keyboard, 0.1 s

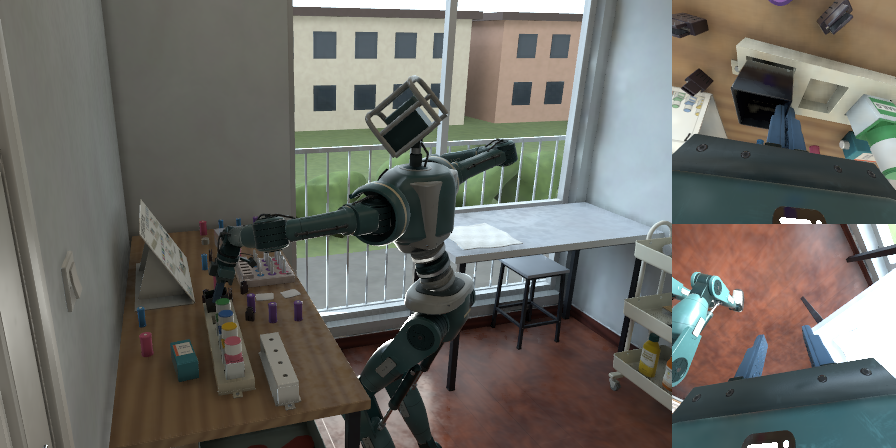R 391 680 2185, 0 100 0, 19 0 98, 50. L -367 775 1564, -30 95 -9, 29 0 -96, 2. Base. Camera 853, 0 32 95, 100 -1 0

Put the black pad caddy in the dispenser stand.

L> f1 s1 j1 x2
